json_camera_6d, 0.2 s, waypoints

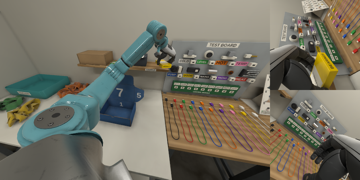R 430 172 198, 12 60 79, 34 -78 53, 36, tips 15 22 124, 21 72 125, 5 72 126. L 184 -173 574, -7 40 91, -99 11 -12, 53, tips 16 -12 124, 21 -80 126, 4 -80 126. Base. Head 54 34. Camera 1342, 0 -83 -56
{"right": {"position": [0.430, 0.172, 0.198], "rotation": [-0.934, -0.201, 0.296, 0.336, -0.777, 0.533], "gripper": 0.036, "thumb": [0.015, 0.022, 0.124], "index": [0.021, 0.072, 0.125], "middle": [0.005, 0.072, 0.126]}, "left": {"position": [0.184, -0.173, 0.574], "rotation": [0.145, 0.909, -0.390, -0.987, 0.106, -0.120], "gripper": 0.053, "thumb": [0.016, -0.012, 0.124], "index": [0.021, -0.080, 0.126], "middle": [0.004, -0.080, 0.126]}, "base": [0.000, 0.000, 0.000], "head": [0.942, 0.593]}

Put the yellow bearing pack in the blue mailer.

{"right": {"position": [0.430, 0.172, 0.198], "rotation": [-0.933, -0.200, 0.298, 0.336, -0.777, 0.532], "gripper": 0.036, "thumb": [0.015, 0.021, 0.124], "index": [0.021, 0.072, 0.125], "middle": [0.005, 0.072, 0.126]}, "left": {"position": [0.131, -0.153, 0.544], "rotation": [0.098, 0.910, -0.404, -0.994, 0.073, -0.076], "gripper": 0.039, "thumb": [0.015, -0.023, 0.123], "index": [0.021, -0.074, 0.125], "middle": [0.004, -0.075, 0.125]}, "base": [0.000, 0.000, 0.000], "head": [0.942, 0.593]}
